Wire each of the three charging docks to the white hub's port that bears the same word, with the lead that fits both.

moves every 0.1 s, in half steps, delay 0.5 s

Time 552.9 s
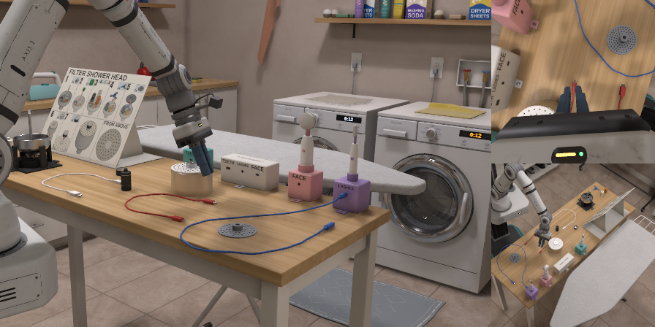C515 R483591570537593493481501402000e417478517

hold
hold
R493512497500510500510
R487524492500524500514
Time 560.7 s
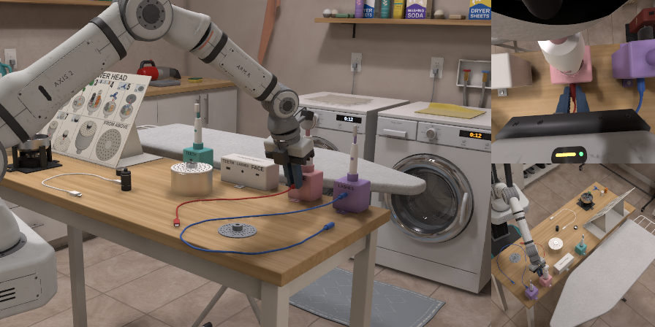C515 R535604578521594528579500439011e454504518

R502500502
R500500498
R499500496
hold
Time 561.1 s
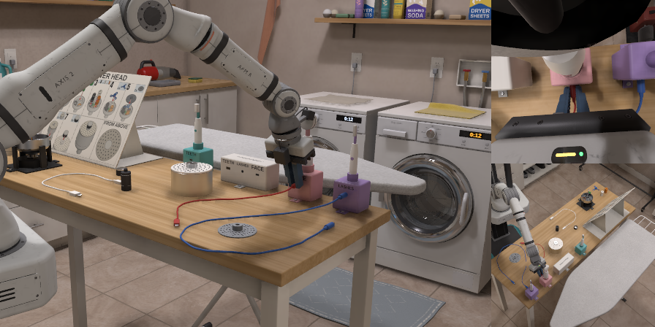C515 R535604578521594527579500439010e454504518

hold
R500500498500500500514
R502500500
hold
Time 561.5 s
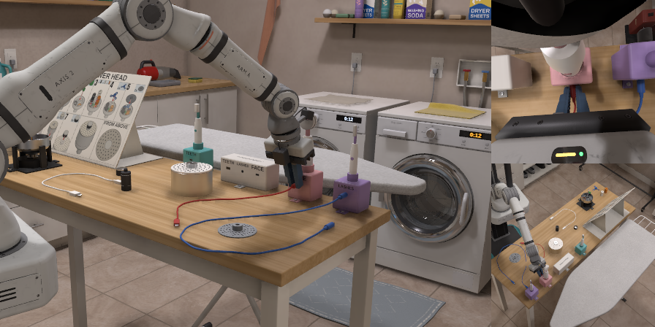C515 R535604578523593529579499439011e453503517

hold
hold
R492482489
R480466479500502500500
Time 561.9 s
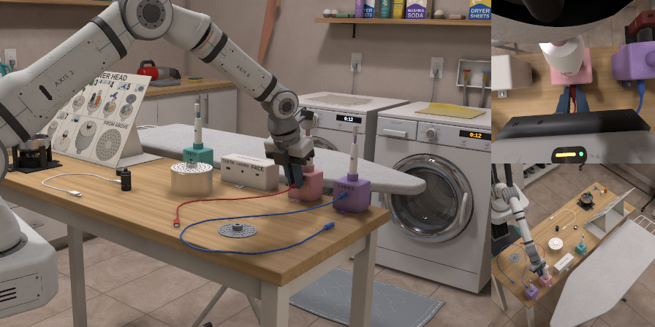C515 R535604578523593529579500439012e453503517

R462458465500508500500
R449462457498516500500
R447476460498532500500
R452490465500548500500
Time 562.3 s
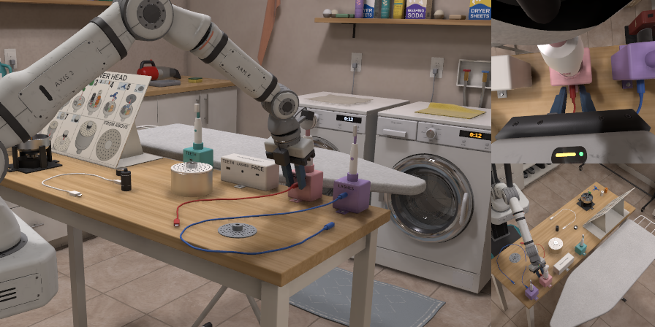C515 R535604577523593529579500439025e452502517

R452500467500554500500
R452500467500554500500
R452500467500556500500
R452500467498556500500
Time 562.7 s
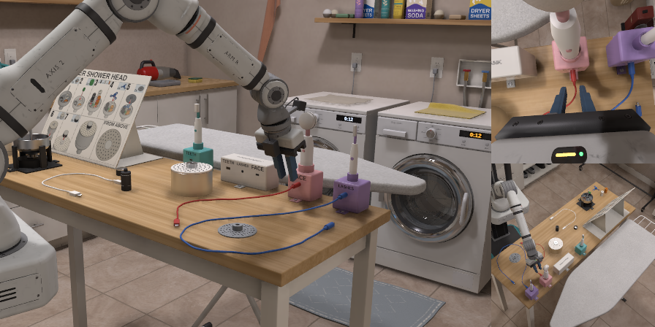C515 R526596570526593527573499432025e443491512

R452500467498556500500
R452500465500556500500
R452500465500556500500
R450498465500556500500
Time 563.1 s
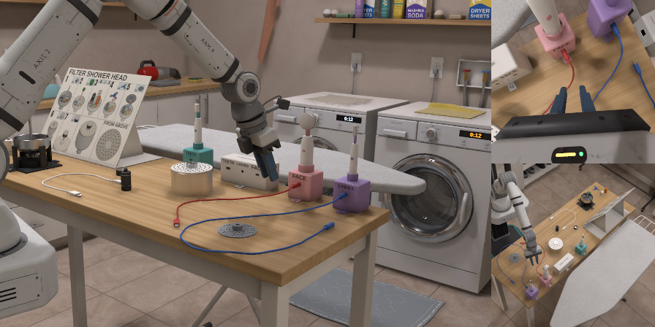C515 R516595563534593515542500409025e434484511

R448500468500556500500
R448500468500556500500
R448500468500556502500
R448500466500556502503
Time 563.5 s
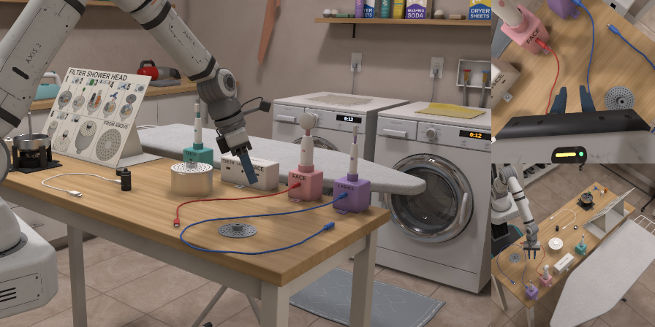C515 R505596556537593500502500400025e428480510

R448500468500556500500
R446500468500554500500
R447502470500554500500
R446506468498556500500
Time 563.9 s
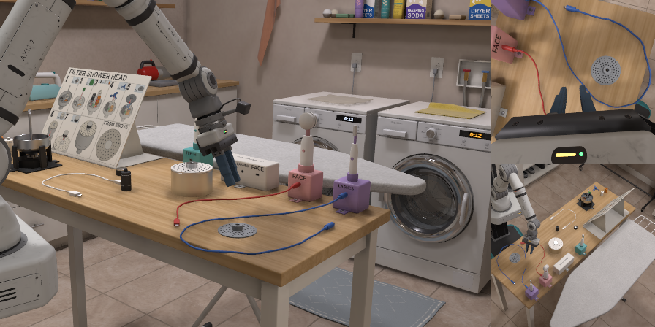C515 R494595549534593486461500408025e423478510

R447510470498556500500
R449514472500552500500
R456516477500548500500
R465518481500540500500
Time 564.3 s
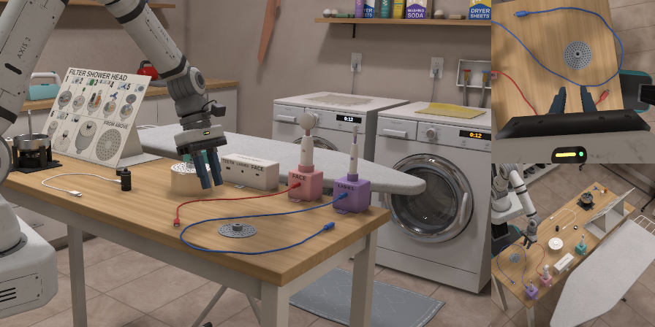C515 R483596542526593474427501431028e420476510

R476518488500528500500
R487512492500518500500
R491508495500512502500
R495506497500506502500
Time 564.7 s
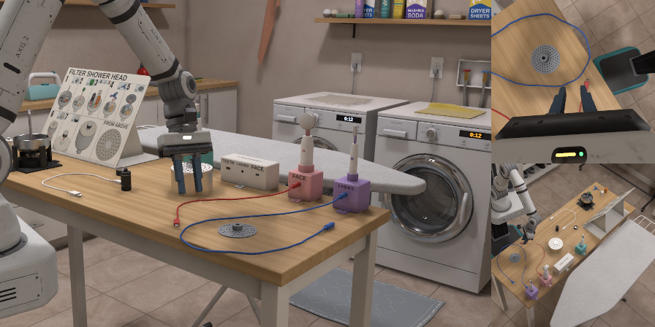C515 R471598536513593466406501466028e419476510

R498502498500502500500
hold
hold
hold
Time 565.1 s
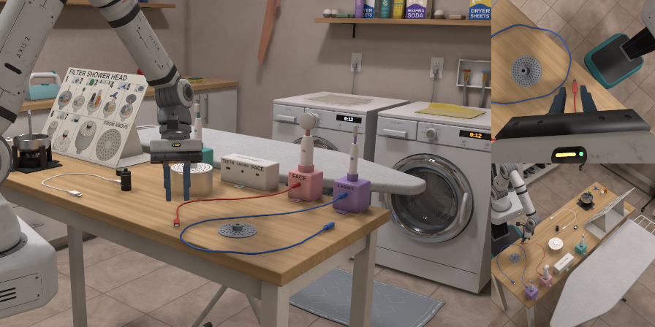C515 R467601533507593464401501484028e420477510

hold
R500516500500500500497
R500534500
R502542500
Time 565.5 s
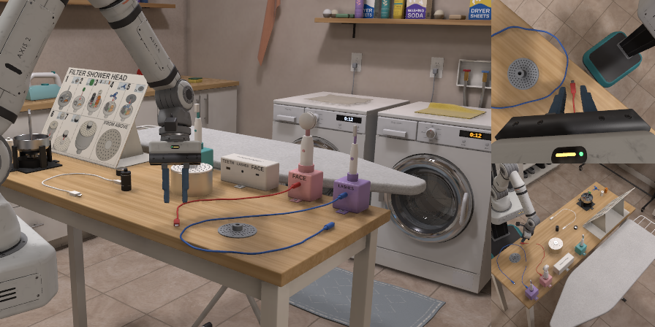C515 R466602533505593463401500487028e420477511

R500540500
R500530498
R500518500
R500510500
R500508500
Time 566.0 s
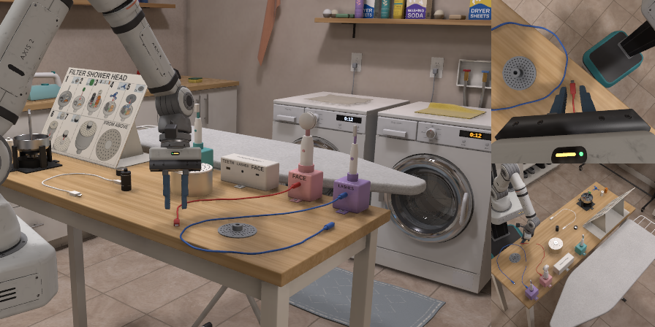C515 R467608533505593463401500487025e423480514

hold
hold
R500498500500500500476
hold
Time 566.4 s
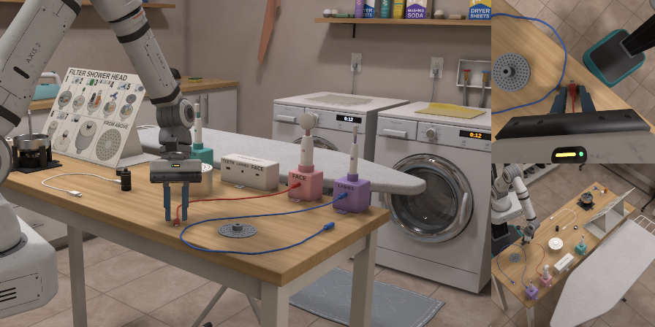C515 R466613533505593463401500487025e426482516

R500500500
hold
hold
hold
hold
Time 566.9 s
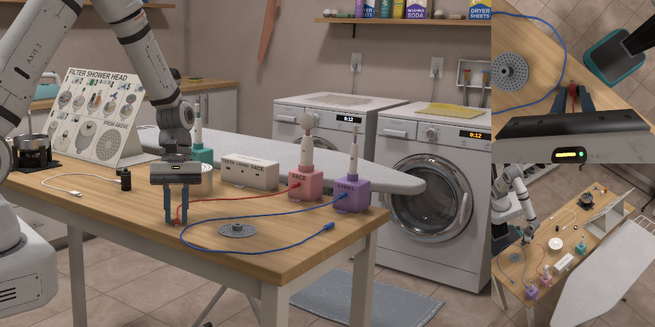C515 R466613533505593463401500487025e426482516

hold
R500480500500498500500
R503458504500492500500
R505446507500474500500
R510444511500456500500
R512444512500446500500
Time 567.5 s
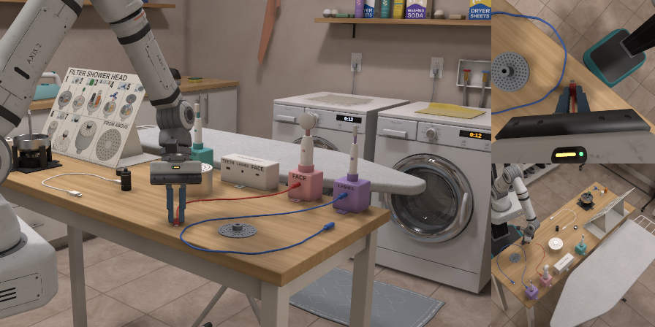C515 R466613533505593463401500487012e426482516

R512442514500444500500
R515444520500444500500
R520448527498444500500
R526460536498444500500
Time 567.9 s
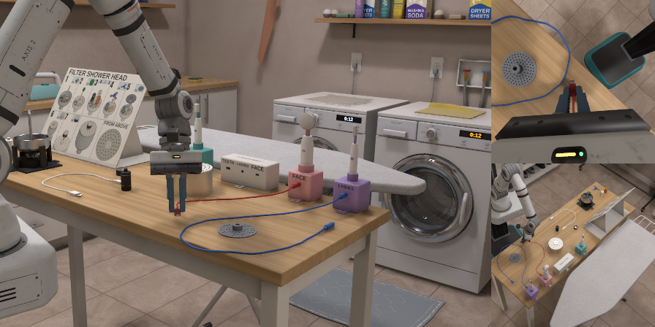C515 R467604534510593465404500473012e419477511

R531472546500444500500
R534486551500442500500
R537496553500442500500
R535506555500442500500
